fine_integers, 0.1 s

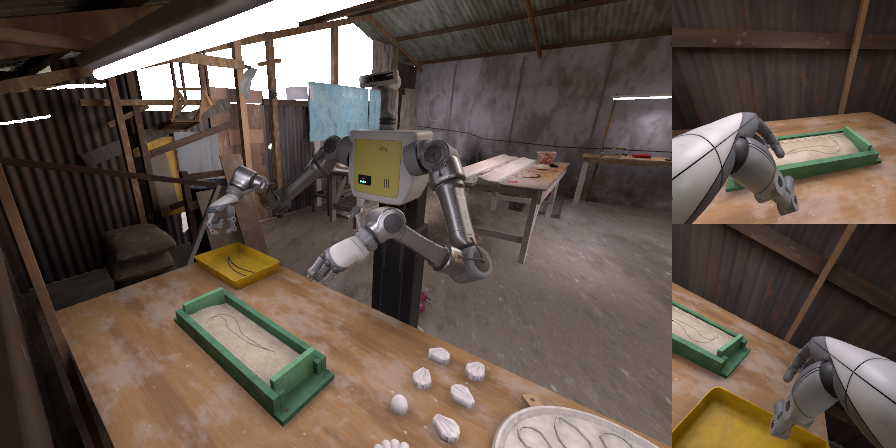R 641 -300 993, 17 17 -97, 98 -3 17, 17, tips 16 27 122, 17 74 124, 7 47 80, -11 43 72. L 639 172 992, 18 -57 -81, -98 -10 -14, 17, tips 16 -27 123, 18 -74 123, 7 -47 80, -11 -43 71. Base. Camera 1134 666 1382, -71 -62 -33, -65 76 0
64052,-29987,99255,22181,21859,3820,1676,1588,2742,12209,1739,7360,12370,675,4716,8038,-1053,4300,7158,63918,17167,99180,19831,-18676,7781,1690,1584,-2741,12258,1756,-7374,12332,666,-4727,8019,-1074,-4333,7118,0,0,0

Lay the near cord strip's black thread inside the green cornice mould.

done
